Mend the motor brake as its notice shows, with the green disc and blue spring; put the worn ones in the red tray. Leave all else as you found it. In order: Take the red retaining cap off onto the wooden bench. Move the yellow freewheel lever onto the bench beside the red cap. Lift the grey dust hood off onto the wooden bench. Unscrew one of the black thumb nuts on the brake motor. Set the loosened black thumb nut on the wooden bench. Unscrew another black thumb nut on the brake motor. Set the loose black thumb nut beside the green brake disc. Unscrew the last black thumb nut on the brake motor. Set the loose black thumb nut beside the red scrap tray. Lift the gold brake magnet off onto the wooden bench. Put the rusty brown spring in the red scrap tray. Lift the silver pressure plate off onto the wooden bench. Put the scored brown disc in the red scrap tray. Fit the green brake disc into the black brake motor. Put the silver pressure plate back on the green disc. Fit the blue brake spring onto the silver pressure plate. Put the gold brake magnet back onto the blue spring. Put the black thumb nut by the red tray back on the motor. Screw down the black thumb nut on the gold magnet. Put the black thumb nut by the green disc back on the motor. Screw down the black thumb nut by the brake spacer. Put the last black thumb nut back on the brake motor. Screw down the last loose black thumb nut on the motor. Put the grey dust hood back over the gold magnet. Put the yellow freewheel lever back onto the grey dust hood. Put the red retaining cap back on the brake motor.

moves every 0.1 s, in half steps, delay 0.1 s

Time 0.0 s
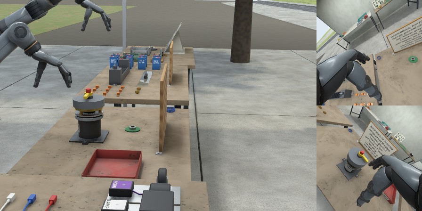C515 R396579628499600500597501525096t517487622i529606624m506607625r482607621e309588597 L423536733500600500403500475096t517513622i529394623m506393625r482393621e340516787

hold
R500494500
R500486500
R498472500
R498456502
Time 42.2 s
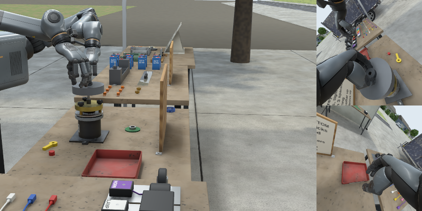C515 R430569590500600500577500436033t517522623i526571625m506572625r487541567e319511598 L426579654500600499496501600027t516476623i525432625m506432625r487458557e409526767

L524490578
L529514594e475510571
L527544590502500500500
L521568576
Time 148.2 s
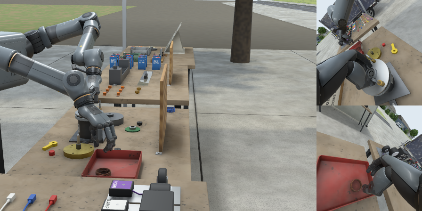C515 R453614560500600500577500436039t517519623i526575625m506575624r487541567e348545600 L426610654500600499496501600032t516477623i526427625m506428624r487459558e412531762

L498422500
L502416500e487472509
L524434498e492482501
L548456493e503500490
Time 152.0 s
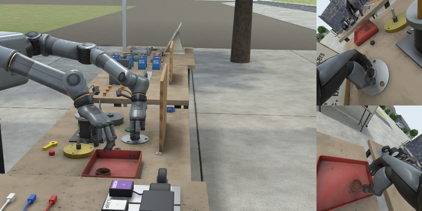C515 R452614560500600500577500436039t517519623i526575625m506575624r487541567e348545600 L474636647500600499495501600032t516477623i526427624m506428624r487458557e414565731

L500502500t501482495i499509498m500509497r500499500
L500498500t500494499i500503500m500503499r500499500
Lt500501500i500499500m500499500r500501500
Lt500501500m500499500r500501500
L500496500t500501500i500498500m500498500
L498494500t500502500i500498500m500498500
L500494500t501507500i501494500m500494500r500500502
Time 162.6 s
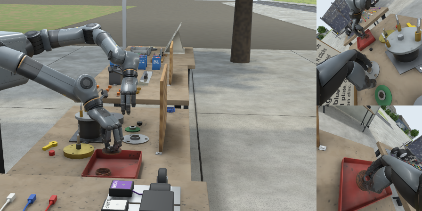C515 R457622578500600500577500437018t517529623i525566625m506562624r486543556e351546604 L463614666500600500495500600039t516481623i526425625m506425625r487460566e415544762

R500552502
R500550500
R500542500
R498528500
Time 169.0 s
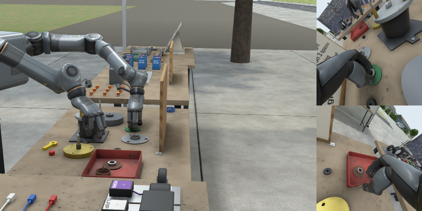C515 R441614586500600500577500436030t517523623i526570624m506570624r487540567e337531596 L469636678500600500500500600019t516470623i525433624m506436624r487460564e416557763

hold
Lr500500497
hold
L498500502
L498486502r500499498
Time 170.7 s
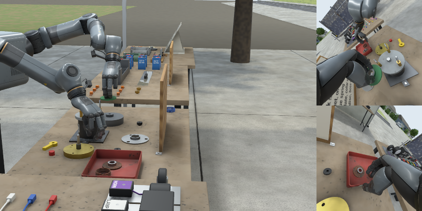C515 R441614586500600500577500436030t517523623i526570624m506570624r487540567e337531596 L443595664500600500498500600019t516470623i525434625m506436624r486457556e411533769

L426464457500498502500
L436484462
L451502473
L473514487e499494490
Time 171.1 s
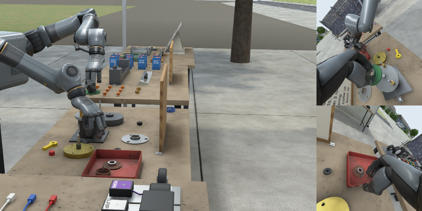C515 R441614586500600500577500436030t517523623i526570624m506570624r487540567e337531596 L428589655500600500496500600019t516470623i525434625m506436624r486457556e410527767

L491518495498498500500e499496494
L498512500
hold
hold
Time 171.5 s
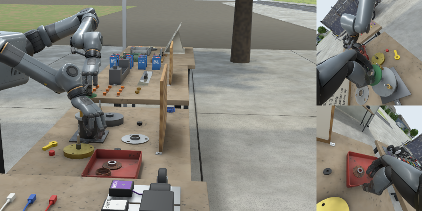C515 R442614586500600500577500436030t517523623i526570624m506570624r487540567e337531596 L426592654500600500495500600019t516470623i525434625m506436624r486457556e410526765

hold
L502508498500496500500
L504518498500490500500
L502532498
L500542500
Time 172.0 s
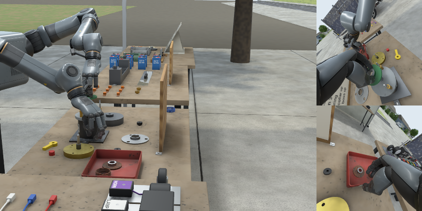C515 R441614586500600500577500436030t517523623i526570624m506570624r487540567e337531596 L426594654500600500492500600019t516470623i525434625m506436624r486457556e410527765

L498548500
L500546500e505510491
L500536500
L498524500
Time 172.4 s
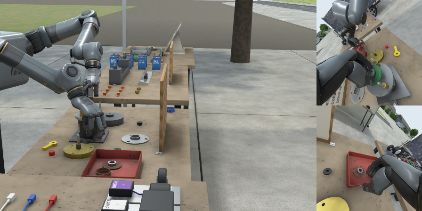C515 R442614586500600500577500436030t517523623i526570624m506570624r487540567e337531596 L426603654499600500491500600019t516470623i525434625m506436624r486457556e411529763

L498516502
L500512502
hold
Lm500507498
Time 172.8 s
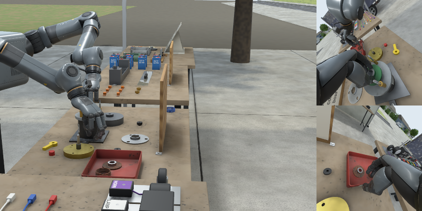C515 R441614586500600500577500436030t517523623i526570624m506570624r487540567e337531596 L426609654500600500491500600019t516470623i525434625m506436624r486457556e412531762

hold
hold
L500506500
L500512500
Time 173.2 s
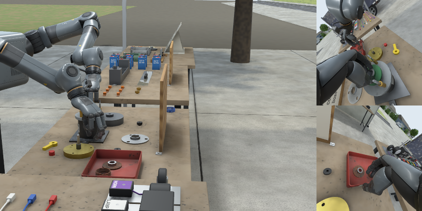C515 R441614586500600500577500436030t517523623i526570624m506570624r487540567e337531596 L426609654500600500491500600019t516470623i525434625m506436624r486457556e412531762

L500514500
L500512500
L500508500
hold
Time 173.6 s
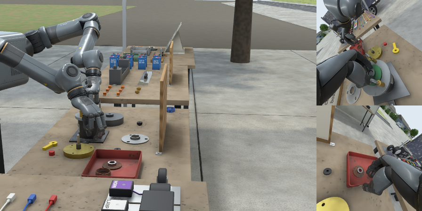C515 R441614586500600500577500436030t517523623i526570624m506570624r487540567e337531596 L426611654500600499491500600019t516471623i525434625m506436624r486457556e412532762

hold
L500502500t502486496i499508498m500505498
L500500500t501495499i500503499m500502499
L500498500t500501500i500499500m500499500
R500500500 Lt500501500i500499500m500499500
L500496500t500502500i500498500m500498500
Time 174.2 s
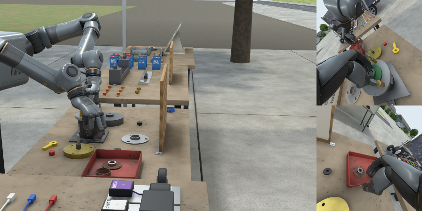C515 R441614586500600500577500436030t517523623i526570624m506570624r487540567e337531596 L426611654500600500491500600021t516472623i525433625m506435624r486457556e412532762

Lt500502500i500498500m500497500
L500494500t500506500i501495500m500493500r500501502
L500494500t500509500i501492500m500490500r500501505
Li501494500r500502507
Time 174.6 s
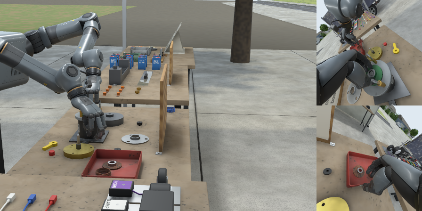C515 R441614586500600500577500436030t517523623i526570624m506570624r487540567e337531596 L426610654500600500491500600030t516476623i526429625m506430625r487458557e412532762

Lt501505500r500502506
Lr500501505
Lr500500504
hold
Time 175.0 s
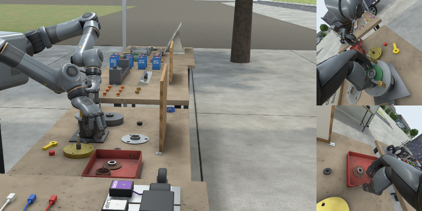C515 R441614586500600500577500436030t517523623i526570624m506570624r487540567e337531596 L426610654500600500491500600041t517482623i526424625m506424624r487460565e412532762

hold
hold
L500502500
hold
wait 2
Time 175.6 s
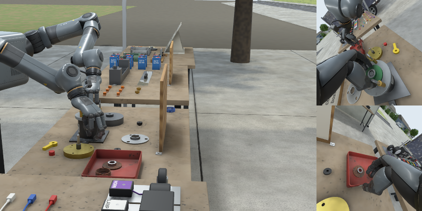C515 R441614586500600500577500436030t517523623i526570624m506570624r487540567e337531596 L426610654500600500491500600042t517482623i526424625m506424624r487460567e412532762

L498484500
L498466500
L500440500e489474507
L502426500t500503500i500497500m500497500e487470507
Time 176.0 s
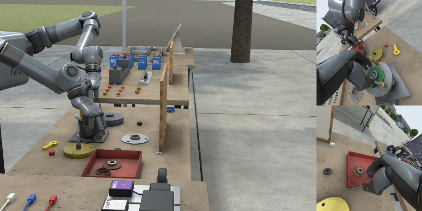C515 R442614586500600500577500436030t517523623i526570624m506570624r487540567e337531596 L426605654499600500491500600042t517482623i526424625m506424624r487460567e412531763

L518444496i500496500
L540476496t500503500
L564512492502502500500
L579536488502504500500
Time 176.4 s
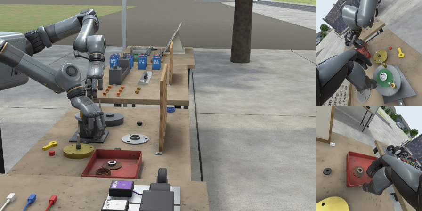C515 R441614586500600500577500436030t517523623i526570624m506570624r487540567e337531596 L432596653500600500491500600048t517485623i527421625m506421625r487460567e410528763

L585546488
L585546490500502500500e516546460
L583546490500504498500e514546454
L583546490e511552451
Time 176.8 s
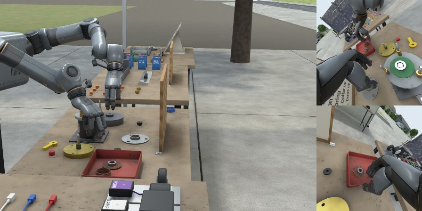C515 R442614586500600500577500436030t517523623i526570624m506570624r487540567e337531596 L451606650499600501494499600048t517486623i527420625m506421625r487460567e415538755

L585546490500502498500e507558445
L583546488500502498500e502560434
L567546492500502500500e494554434
L548546495e490542441
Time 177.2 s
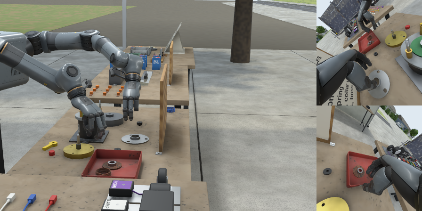C515 R442614586500600500577500436030t517523623i526570624m506570624r487540567e337531596 L469616647500600501496499600048t517486623i527420625m506421625r487460567e416550742

L526536498e493528467
L510524501
L504512502
hold
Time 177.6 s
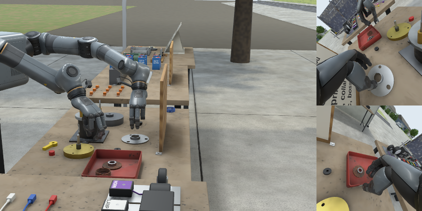C515 R441614586500600500577500436030t517523623i526570624m506570624r487540567e337531596 L474623647500600501497499600048t517486623i527420625m506421625r487460567e415558733

hold
hold
hold
L500508502498502498500
L498520502
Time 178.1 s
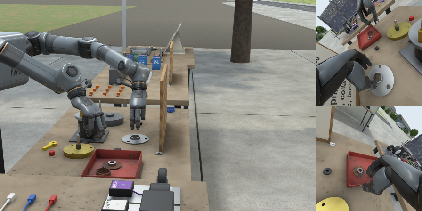C515 R441614586500600500577500436030t517523623i526570624m506570624r487540567e337531596 L474624647500600500497500600048t517486623i527420625m506421625r487460567e415558733

L500536502498502500500
L500546500
L500544500
L500532500
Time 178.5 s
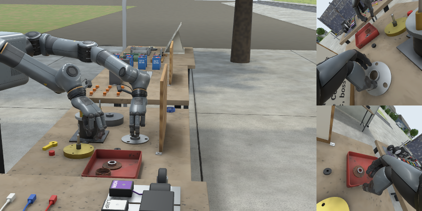C515 R442614586500600500577500436030t517523623i526570624m506570624r487540567e337531596 L474632647500600499498501600048t517486623i527420625m506421625r487460567e414563732

L500520502
L498514500
L500508500
hold
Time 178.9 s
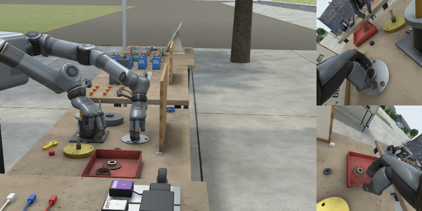C515 R441614586500600500577500436030t517523623i526570624m506570624r487540567e337531596 L474636647500600499498501600048t517486623i527420625m506421625r487460567e413566730

hold
Lt500496500i500503500m500503500
Lt500494500i500505500m500505500
Lm500505500
Li500505500m500505500
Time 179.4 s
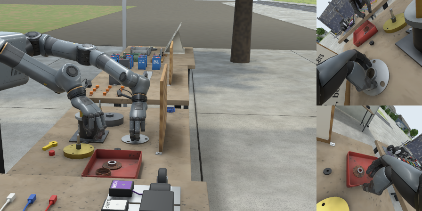C515 R441614586500600500577500436030t517523623i526570624m506570624r487540567e337531596 L474636647500600499498501600045t517485623i526423625m506423625r487460567e413566730

Lt500495500i500505500m500505500
Li500501500m500501500
Li500499500m500499500
Lt500495500
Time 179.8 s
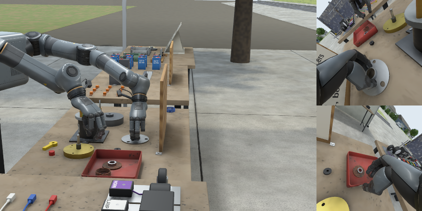C515 R441614586500600500577500436030t517523623i526570624m506570624r487540567e337531596 L474636647500600499498501600038t517481624i526427625m506427625r487460567e413566730

Lt500495500
Lt500495500
Lt500495500
Lt500495500
Lt500494500
Lt501494499i500504500m500504499
Lt501485496i499509498m500509497r500500497
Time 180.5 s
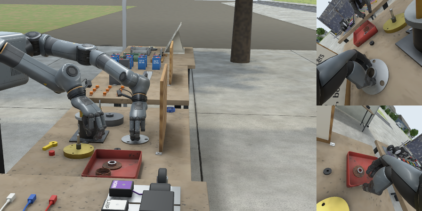C515 R441614586500600500577500436030t517523623i526570624m506570624r487540567e337531596 L474636647501600499498501600036t517477624i526424625m506425625r487460567e413566730

Lt502477493i499513497m500513496
Lt502476492i499514497m500513496r500500497
Lt503476492r500500497
Lt503476493r500500497
Lr500500497
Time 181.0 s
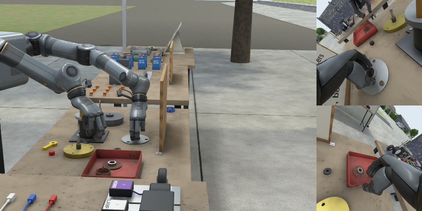C515 R441614586500600500577500436030t517523623i526570624m506570624r487540567e337531596 L474636647500600499498501600032t516475623i526426624m506426624r487459562e413566730

Lr500500497
hold
L500500502r500499497
L500494502
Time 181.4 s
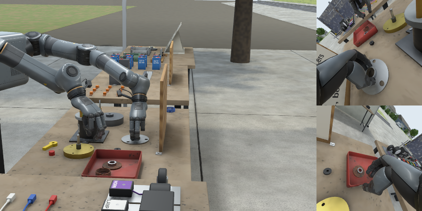C515 R441614586500600500577500436030t517523623i526570624m506570624r487540567e337531596 L474636647500600499498501600032t516475623i526426624m506426624r487459559e413566730

L500482502
L498464500r500499499e506474516
L488440501e511456531
L476420502e515444549
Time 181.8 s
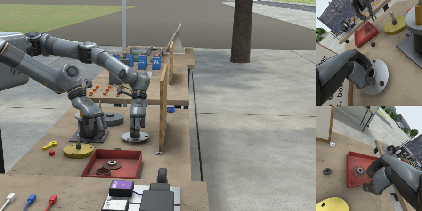C515 R442614586500600500577500436030t517523623i526570624m506570624r487540567e337531596 L473632647500600499498501600032t516475623i526426625m506426624r487458557e414563732

L462410506e512440557
L453408509e508436558
L449408509500498500500e501432552
L448408507e494436547
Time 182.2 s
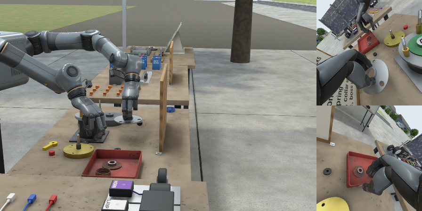C515 R442614586500600500577500436030t517523623i526570624m506570624r487540567e337531596 L465613649501600499498501600032t516475623i526426625m506427624r486458557e416550744

L444410507e490442543
L438418508e488444539
L427432509e484448542
L415446512e482454544
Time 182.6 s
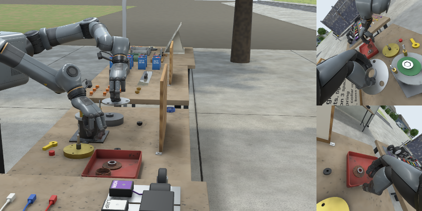C515 R442614586500600500577500436030t517523623i526570624m506570624r487540567e337531596 L452595651501600499497501600032t516475623i526426625m506427624r486458557e414537754

L405460515e480458544
L405468513500498500500e480462538
L419486510e485474528
L438500508e490484517
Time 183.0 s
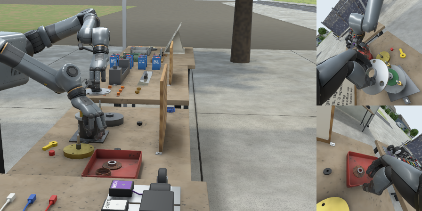C515 R441614586500600500577500436030t517523623i526570624m506570624r487540567e337531596 L432587654501600499496501600032t516475623i526426625m506427624r486458557e410527764

L466512505
L490516501500500502500
L498512500
hold
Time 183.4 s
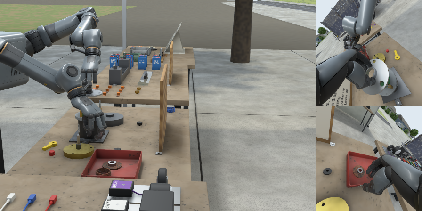C515 R442614586500600500577500436030t517523623i526570624m506570624r487540567e337531596 L426590655501600499496501600032t516475623i526426625m506427624r486458557e409525766

Lt504476493
hold
L500498500
L502508500500498500500
